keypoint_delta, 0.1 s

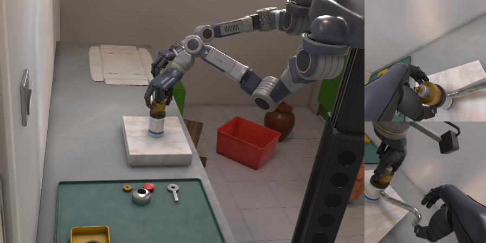R 2 676 1653, -29 94 -18, -80 -34 -49, 46, tips 15 16 124, 24 77 126, 6 78 126, -10 40 67, -22 40 59. L -2 708 1481, 1 100 1, 86 -1 51, 53, tips 15 -13 124, 24 -80 126, 6 -81 126, -10 -41 66, -21 -39 59. Base. Camera 884, 5 46 89, 99 -11 0

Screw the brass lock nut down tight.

R500500500503502502496499497t500500500i500500500m500500500r500501500l500500500 L500499501469500510528499486t500491500i500509500m500510500r500500500l500500500 B500500500
